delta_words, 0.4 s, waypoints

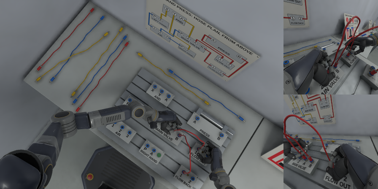R 272 1165 -15, -61 68 40, 54 -1 84, 0, tips 19 37 104, 20 50 106, 7 44 66, -9 40 59, -21 40 54. L 157 1167 61, 36 68 -64, -87 1 -49, 0, tips 19 -37 105, 21 -50 106, 7 -44 68, -10 -40 60, -21 -40 54. Base. Camera 1237, 0 98 20, 100 0 0

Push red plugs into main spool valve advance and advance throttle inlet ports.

R right 2 up 4 near 2 tipaway 0t500509497i502492497m500501496r499501498l500501497 L up 7 away 3 tipleft 1 open 1t499496500i500503500m500500501r500499501l500500501 B500500500
